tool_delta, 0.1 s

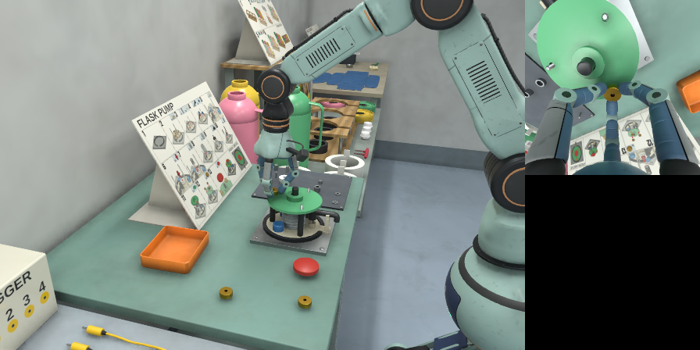R 32 465 951, -1 100 1, -99 -1 -17, 20, tips 0 -18 146, 16 9 146, -16 8 146. Base. Camera 568, 1 41 91, 100 -1 0

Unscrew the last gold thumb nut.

R500500500501500441485t500511495i488491493m515494493 B500500500
